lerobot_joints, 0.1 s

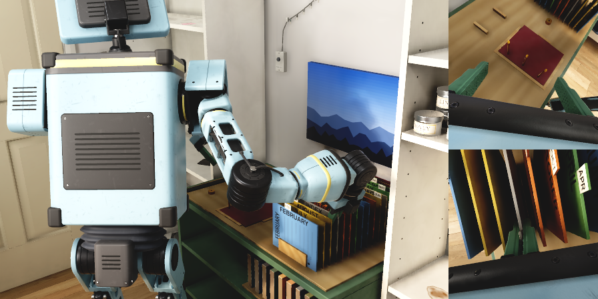R joints -49 15 78 103 -89 93 82, -49 -590 133, 32 26 -91, 63 -78 0, 3. L joints 82 -6 -85 74 -85 54 -44, 356 -245 177, -30 -65 -70, -91 41 1, 110. Torso joints 477. Base. Camera -1315 -407 817, 94 8 -34, 8 -100 -4
{"right_j1.pos": -49.4, "right_j2.pos": 15.0, "right_j3.pos": 77.6, "right_j4.pos": 103.2, "right_j5.pos": -89.5, "right_j6.pos": 93.2, "right_j7.pos": 82.3, "right_grip.pos": 3, "left_j1.pos": 82.3, "left_j2.pos": -6.2, "left_j3.pos": -85.4, "left_j4.pos": 74.4, "left_j5.pos": -84.9, "left_j6.pos": 54.3, "left_j7.pos": -44.4, "left_grip.pos": 100, "t1.pos": 477.2, "forward.pos": 0.0, "left.pos": 0.0, "turn_left.pos": 0.0}

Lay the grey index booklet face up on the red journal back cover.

{"right_j1.pos": -54.4, "right_j2.pos": 16.2, "right_j3.pos": 74.3, "right_j4.pos": 103.1, "right_j5.pos": -85.8, "right_j6.pos": 87.4, "right_j7.pos": 82.0, "right_grip.pos": 0, "left_j1.pos": 82.3, "left_j2.pos": -6.3, "left_j3.pos": -85.4, "left_j4.pos": 74.1, "left_j5.pos": -84.9, "left_j6.pos": 54.3, "left_j7.pos": -44.5, "left_grip.pos": 100, "t1.pos": 477.4, "forward.pos": -0.1, "left.pos": 0.1, "turn_left.pos": 0.0}
